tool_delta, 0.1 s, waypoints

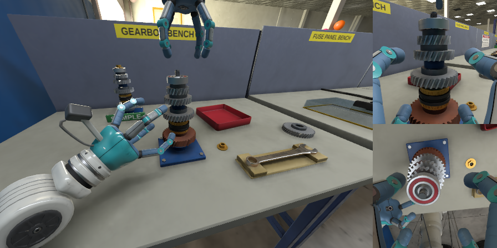R -4 -14 321, 0 100 -1, 79 -1 -62, 88, tips 0 -51 123, 50 0 123, 0 51 123, -51 0 123. L -71 123 255, 60 -25 76, 45 -68 -58, 90, tips 0 52 123, 51 0 123, 0 -51 123, -51 0 123. Base. Camera 259, 0 46 89, 100 0 0

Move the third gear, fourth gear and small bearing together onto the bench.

R489488520501500500501t500500500i500500499m500500500r500500500 L500501500500500500501t500501500i500500500m500500500r500500500 B500500500
